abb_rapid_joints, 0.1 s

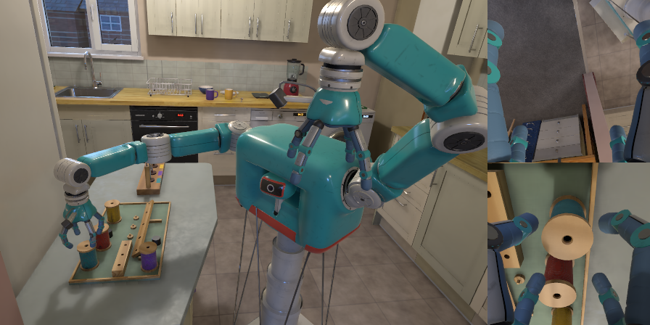R joints 85 33 -64 38 83 -93 99, 633 -263 111, 0 0 -100, 22 -98 0, 72, tips 0 -43 123, 42 0 124, 0 42 124, -42 0 123. L joints 154 71 -117 75 -44 116 -60, 374 339 504, 0 0 -100, 0 -100 0, 126, tips 0 73 123, 73 0 123, 0 -73 123, -73 0 123. Torso joints 426. Base. Camera 783 601 703, -61 -69 -39, -76 64 5
T_ROB_R: MoveAbsJ [84.7,33.1,-64.1,38.4,82.8,-93.4,98.8], vmax, fine, tool0;
T_ROB_R: g_MoveTo 71.6;
T_ROB_R: Set_thumb [0.0,-42.5,123.4];
T_ROB_R: Set_index [42.0,0.0,123.8];
T_ROB_R: Set_middle [0.0,42.5,123.5];
T_ROB_R: Set_ring [-42.4,0.0,123.3];
T_ROB_L: MoveAbsJ [154.0,71.2,-117.5,75.1,-44.3,115.5,-60.3], vmax, fine, tool0;
T_ROB_L: g_MoveTo 126.1;
T_ROB_L: Set_thumb [0.0,72.7,123.1];
T_ROB_L: Set_index [72.8,0.0,123.1];
T_ROB_L: Set_middle [0.0,-72.8,123.1];
T_ROB_L: Set_ring [-72.8,0.0,123.1];
Set_torso [425.6];
Set_base [0.0,0.0,0.0];

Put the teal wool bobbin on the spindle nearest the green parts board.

T_ROB_R: MoveAbsJ [84.6,33.4,-64.0,38.9,82.8,-93.3,99.2], vmax, fine, tool0;
T_ROB_R: Set_thumb [0.0,-42.6,123.4];
T_ROB_R: Set_index [42.3,0.0,123.8];
T_ROB_R: Set_middle [0.0,42.8,123.6];
T_ROB_R: Set_ring [-42.3,0.0,123.3];
